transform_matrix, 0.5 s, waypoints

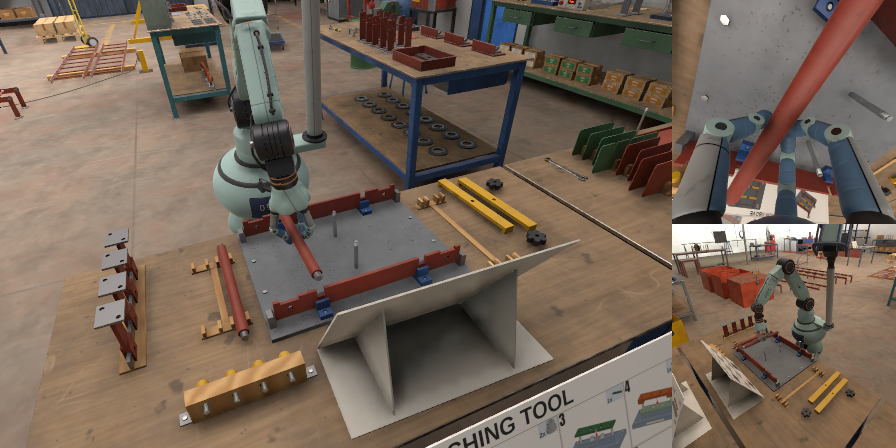R 429 -9 103, 0 11 -99, -2 99 11, 14, tips 0 -24 147, 6 9 141, -6 9 141. Base. Camera 1174 -179 676, -77 27 -58, 36 93 -4
matrix: -1.000 -0.016 0.004 0.429 -0.016 0.994 0.113 -0.009 -0.005 0.113 -0.994 0.103; gripper: 0.014; thumb: 0.000 -0.024 0.147; index: 0.006 0.009 0.141; middle: -0.006 0.009 0.141
base: 0.000 0.000 0.000

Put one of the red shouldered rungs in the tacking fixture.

matrix: -1.000 -0.016 0.003 0.428 -0.016 0.993 0.113 -0.009 -0.005 0.113 -0.994 0.100; gripper: 0.000; thumb: 0.000 0.004 0.133; index: -0.009 -0.005 0.128; middle: 0.009 -0.005 0.129
